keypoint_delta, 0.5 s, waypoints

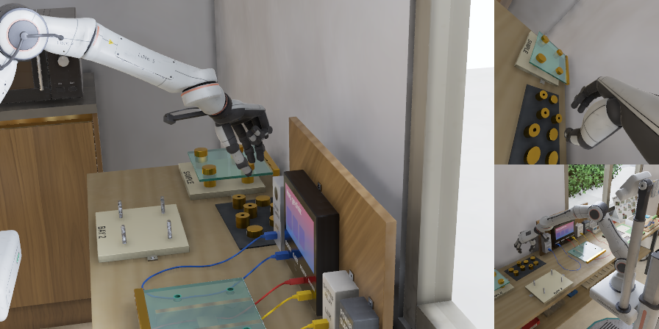R -11 657 1853, 36 93 3, 27 -13 95, 52, tips 22 30 177, 34 103 178, 9 103 178, -14 57 94, -31 55 85. Base. Camera 829, -1 34 94, 100 3 0

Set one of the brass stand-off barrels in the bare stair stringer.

R475570588551485531469503522t500500500i500500499m500500500r500500500l500500500
